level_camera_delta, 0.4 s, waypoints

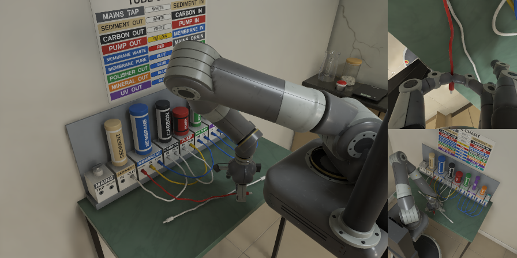R 169 792 763, 0 100 7, 2 -7 100, 0, tips 0 -12 158, 30 95 176, 0 9 159, -30 100 175. Base. Camera 1715, 0 55 84, 100 0 0

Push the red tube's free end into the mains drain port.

R485466506496474499500t500517489i500500500m500475483r500507495
